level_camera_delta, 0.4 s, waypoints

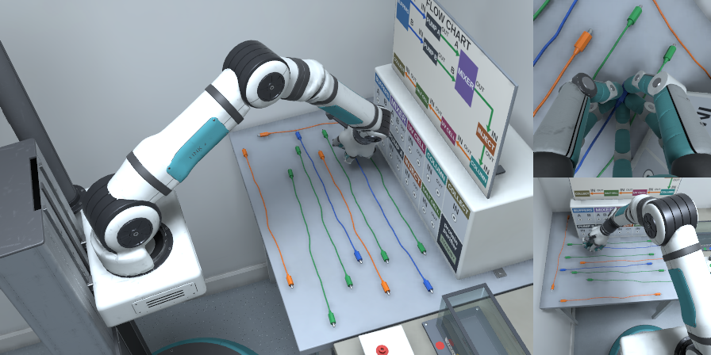R 116 1118 1170, -17 81 56, 98 18 4, 10, tips 0 -12 144, 17 -6 146, 7 9 143, -8 12 144, -13 -5 145. Camera 1170, -7 72 69, 99 10 0

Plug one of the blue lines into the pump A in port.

R505484485491541501490t500501500i491503495m498499499r503495497l506503497
